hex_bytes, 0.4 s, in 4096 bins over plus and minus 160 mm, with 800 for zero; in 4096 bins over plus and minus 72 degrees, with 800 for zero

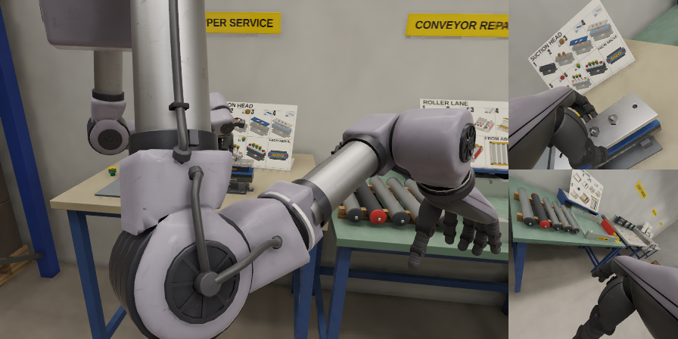R 299 278 418, 0 100 0, 87 0 50, 96, tips 15 -12 123, 26 105 124, 5 106 125, -16 106 122, -40 102 103. L -91 331 1045, -1 100 -1, -9 -1 -100, 50, tips 15 -12 124, 23 -76 125, 5 -77 125, -12 -42 56, -28 -40 51. Base. Camera 444, 1 33 94, 100 -2 0

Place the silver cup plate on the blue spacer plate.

8008008008008008000008008008008008008008008008008008008008008008007FD7FF87C800800800A2E800800800800800800800800800800800800800800800800800800
